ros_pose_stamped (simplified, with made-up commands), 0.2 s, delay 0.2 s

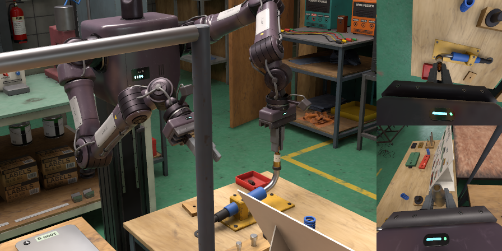R 658 -160 276, 80 9 -59, 10 -99 0, 25. L 555 164 186, 0 0 -100, 9 -100 0, 10. Base. Camera 1532 -836 756, -77 54 -34, 59 81 -4
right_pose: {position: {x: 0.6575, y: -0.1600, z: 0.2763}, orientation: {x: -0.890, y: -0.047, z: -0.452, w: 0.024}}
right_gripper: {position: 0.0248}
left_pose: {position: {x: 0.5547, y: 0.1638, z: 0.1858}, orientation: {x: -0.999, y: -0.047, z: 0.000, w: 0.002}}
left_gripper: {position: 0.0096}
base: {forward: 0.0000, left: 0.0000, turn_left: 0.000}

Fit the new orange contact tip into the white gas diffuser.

right_pose: {position: {x: 0.6578, y: -0.1599, z: 0.2761}, orientation: {x: -0.890, y: -0.046, z: -0.452, w: 0.025}}
right_gripper: {position: 0.0000}
left_pose: {position: {x: 0.5547, y: 0.1634, z: 0.1840}, orientation: {x: -0.929, y: 0.371, z: 0.001, w: 0.002}}
left_gripper: {position: 0.0000}
base: {forward: 0.0002, left: -0.0001, turn_left: 0.000}
